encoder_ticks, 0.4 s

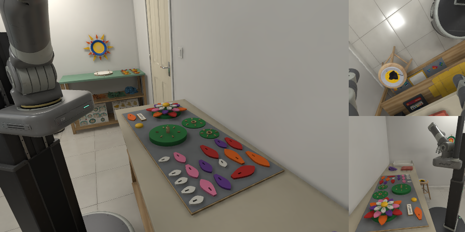R joints 28 49 -64 85 19 89 147, 290 -562 333, 0 0 -100, 0 100 0, 152, tips 0 -93 176, 30 125 157, 0 90 178, -30 125 157. Torso joints 860. Base. Camera 693 -532 563, -24 89 -39, 97 25 -3
2369,2605,1316,3013,2261,3058,3722,152,0,-93,176,30,125,157,0,90,178,-30,125,157,860,0,0,2048

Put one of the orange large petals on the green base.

2367,2605,1316,3013,2261,3058,3724,152,0,-92,176,30,124,157,0,90,178,-30,124,157,860,18,1,2157
